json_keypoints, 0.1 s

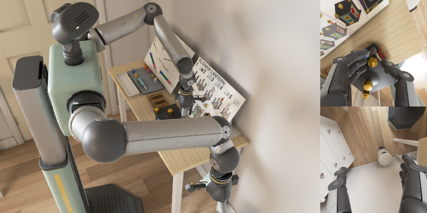R 413 -531 354, 0 0 -100, 0 100 0, 126, tips 0 -75 145, 23 74 147, 0 74 147, -23 74 147. L 519 75 154, 1 2 -100, -45 -89 -2, 31, tips 0 25 145, 23 -23 146, 0 -23 146, -23 -24 146. Base. Camera 135 -968 1209, 18 72 -67, 97 -24 0
{"right": {"points": [413.1, -531.3, 474.1, 412.8, -604.1, 353.9, 412.9, -458.0, 354.2], "thumb": [0.0, -75.3, 145.1], "index": [23.0, 73.6, 146.7], "middle": [0.0, 73.6, 146.7], "ring": [-23.0, 73.6, 146.7]}, "left": {"points": [517.9, 73.3, 273.9, 507.7, 52.3, 153.5, 530.7, 97.9, 154.4], "thumb": [0.0, 25.4, 145.2], "index": [23.0, -23.0, 146.5], "middle": [0.0, -23.4, 146.2], "ring": [-23.0, -23.8, 146.4]}, "base": [0.0, 0.0, 0.000]}

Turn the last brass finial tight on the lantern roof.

{"right": {"points": [413.0, -531.2, 474.0, 412.8, -604.1, 354.0, 412.9, -458.0, 354.1]}, "left": {"points": [518.4, 73.3, 289.7, 507.8, 51.7, 169.3, 531.5, 98.6, 170.2], "thumb": [0.0, 26.0, 145.0], "index": [23.0, -25.2, 146.5], "middle": [0.0, -25.6, 146.2], "ring": [-23.0, -25.1, 146.3]}}
